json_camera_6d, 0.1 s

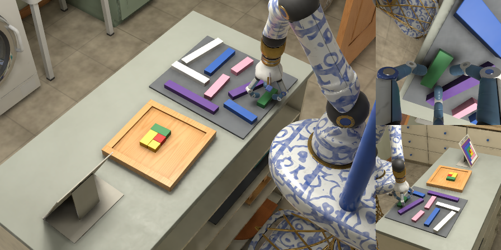R 259 -103 1800, 1 65 76, -80 -45 39, 48, tips 0 -32 133, 28 16 132, -27 16 133. Base. Camera 1315, -1 -66 -75
{"arm": {"position": [0.259, -0.103, 1.800], "rotation": [-0.597, 0.610, -0.521, -0.802, -0.449, 0.394], "gripper": 0.048, "thumb": [0.000, -0.032, 0.133], "index": [0.028, 0.016, 0.132], "middle": [-0.027, 0.016, 0.133]}, "base": [0.000, 0.000, 0.000]}

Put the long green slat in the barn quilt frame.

{"arm": {"position": [0.258, -0.099, 1.805], "rotation": [-0.597, 0.610, -0.521, -0.803, -0.450, 0.391], "gripper": 0.047, "thumb": [0.000, -0.032, 0.133], "index": [0.028, 0.016, 0.132], "middle": [-0.027, 0.016, 0.132]}, "base": [0.000, 0.000, 0.000]}
